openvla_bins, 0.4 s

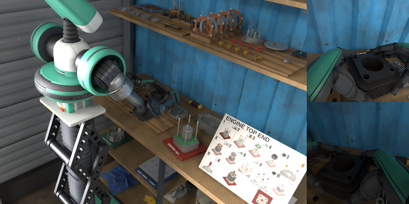R 76 -22 1871, -49 28 83, 64 -52 56, 96, tips 15 -13 122, 20 113 120, 2 106 125, -13 102 122, -28 103 103. L 28 -52 1908, 57 82 4, -70 51 -49, 96, tips 14 14 122, 22 -112 121, 2 -105 126, -13 -98 122, -28 -99 105. Base. Camera 1038, 5 -85 -52

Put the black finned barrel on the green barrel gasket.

126 118 119 131 129 126 246 128 128 128 128 128 128 128 128 128 128 128 128 128 128 128 126 118 119 132 129 126 247 128 128 128 127 128 128 129 129 128 128 128 128 128 128 128 128 128 128
